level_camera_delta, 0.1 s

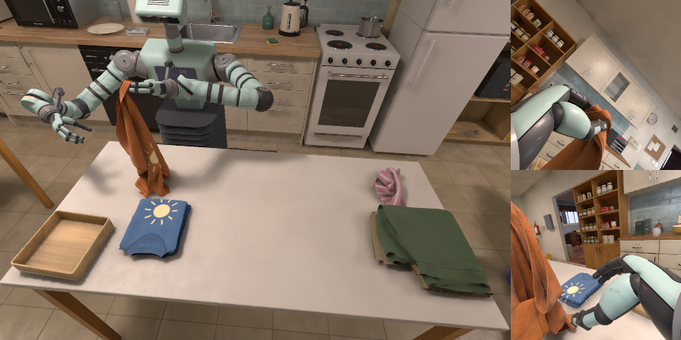R -577 556 738, 84 55 4, 16 -17 -97, 60, tips 13 3 105, 18 75 105, 3 75 105. L -376 381 753, -94 -17 -28, -32 29 90, 0, tips 13 -36 103, 17 -46 105, 4 -45 104. Base. Camera 1610, 2 70 72, 100 -2 0

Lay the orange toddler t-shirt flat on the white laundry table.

R502500504500503500495t500504500i500495500m500496500 L500500500500500500500t504471483i499523488m500508496 B500500500
